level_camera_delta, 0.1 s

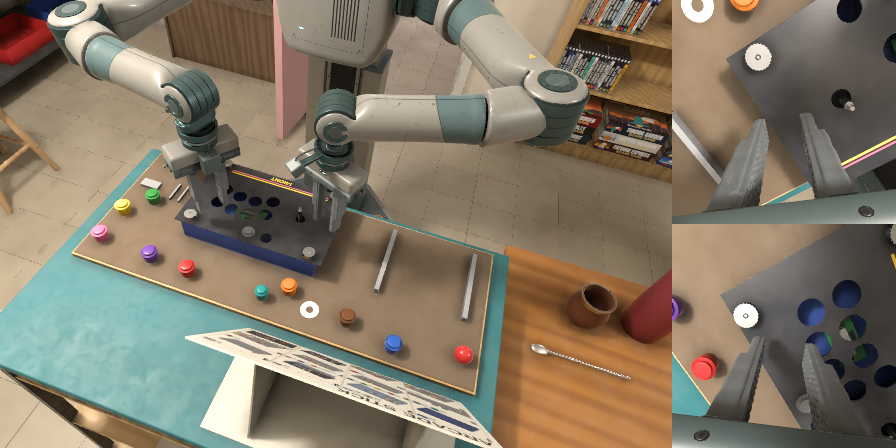R -200 710 626, 0 100 0, 82 0 58, 38. L 39 710 597, 0 100 1, -75 0 66, 32. Base. Camera 825, 6 77 63, 100 -8 0

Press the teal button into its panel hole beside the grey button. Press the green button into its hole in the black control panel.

R436506533500500500500 L448503445499484501500 B500500500
